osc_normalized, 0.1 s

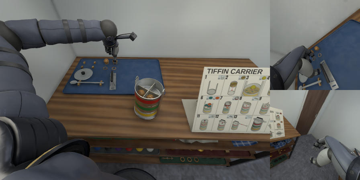R 208 -550 323, 35 -1 -94, 80 -52 30, 26, tips 15 26 124, 24 67 125, 6 67 125, -10 40 66, -21 39 59. L 558 420 162, -5 6 -100, -83 -56 1, 24, tips 15 -20 124, 15 -74 126, 7 -43 74, -10 -40 66, -22 -39 60. Head 30 49. Camera 118 39 542, 57 33 -75, 50 -87 0

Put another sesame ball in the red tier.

[0.000, 0.000, 0.000, 0.000, 0.000, 0.000, 0.46, 0.000, 0.000, 0.000, 0.000, 0.000, 0.000, 0.000, 0.000, 0.000, 0.000, 0.000, 0.000, 0.000, 0.000, 0.000, 0.066, 0.121, -0.064, -0.005, -0.005, 0.012, 0.49, 0.000, 0.000, 0.000, 0.000, 0.000, 0.000, 0.000, 0.000, 0.000, 0.000, 0.000, 0.000, 0.000, 0.000, 0.000, 0.000, 0.000]
